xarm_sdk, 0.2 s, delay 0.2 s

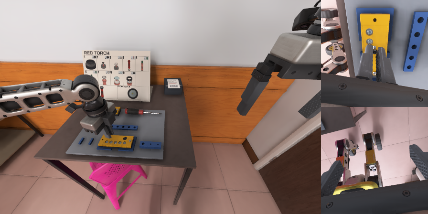R 301 -205 314, 0 0 -100, 0 -100 0, 110. L 384 226 83, 0 0 -100, 97 -22 0, 7. Base. Camera 124 5 461, 75 5 -66, 6 -100 0
right.set_servo_cartesian([300.6, -205.3, 313.5, -179.9, 0.1, 0.0])
right.set_gripper_position(850)
left.set_servo_cartesian([384.5, 226.3, 83.0, -179.9, 0.2, 77.1])
left.set_gripper_position(57)
base.move(0.0, 0.0, 0.0)

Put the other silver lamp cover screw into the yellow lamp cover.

right.set_servo_cartesian([300.6, -205.4, 313.5, -180.0, 0.0, 0.0])
left.set_servo_cartesian([385.1, 265.9, 72.9, -179.9, 0.0, 107.8])
left.set_gripper_position(0)
base.move(-0.3, 0.0, 0.0)
